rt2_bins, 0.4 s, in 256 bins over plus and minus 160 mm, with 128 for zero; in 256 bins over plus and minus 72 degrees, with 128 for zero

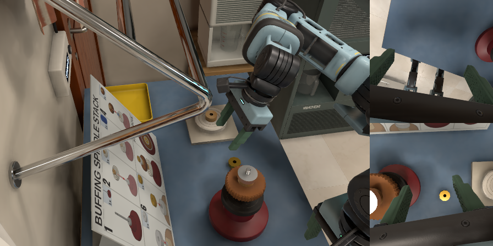R 427 -316 194, 37 -9 -93, 0 -100 10, 65. L 428 57 276, 0 0 -100, 0 -100 0, 110. Base. Camera 730 188 828, -25 -65 -72, -94 34 2

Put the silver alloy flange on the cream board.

0 141 175 148 131 114 102 105 128 128 128 128 128 128 0 128 128 128
